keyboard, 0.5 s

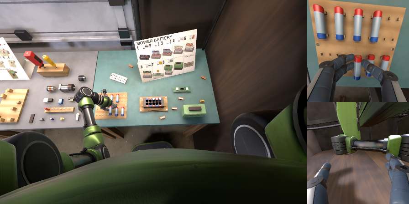R 229 519 -60, 3 -99 -13, 9 13 -99, 126, tips 0 -75 146, 12 74 147, -12 74 147. L -292 894 314, 2 100 4, 100 -2 1, 13, tips 0 15 144, 12 -15 146, -12 -14 146. Base. Head -7 68. Camera 1794, 0 93 37, 100 0 0

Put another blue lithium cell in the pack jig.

L> d90 r36 w13 i28 e16 l16 x13 thumb 0 -5 -2 index 0 3 -2 middle 0 3 -2
